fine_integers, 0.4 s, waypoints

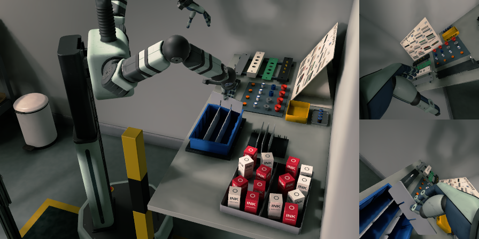R 513 -133 162, -5 12 -99, 51 85 8, 0, tips 14 33 104, 19 44 106, 3 42 104, -11 40 102. L 469 227 344, 0 0 -100, -100 0 0, 81, tips 13 10 103, 18 -89 104, 3 -89 105, -11 -90 102. Base. Camera 114 -1518 1076, 11 80 -58, 99 -16 -3
51287,-13322,16203,-8098,-29460,-1621,0,1374,3256,10425,1919,4381,10573,341,4247,10431,-1065,3971,10208,46877,22693,34444,22208,-22213,-29,8060,1262,1030,10331,1774,-8899,10427,338,-8948,10526,-1055,-9013,10209,0,0,0

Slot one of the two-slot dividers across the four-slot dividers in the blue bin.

50182,-11741,14109,-5478,-29846,-1717,14,1293,4853,9802,1624,3291,10064,364,4038,10278,-993,3741,10111,46879,22726,34439,22207,-22214,-33,8060,1259,1028,10332,1776,-8899,10427,338,-8948,10526,-1057,-9014,10209,-11,5,1
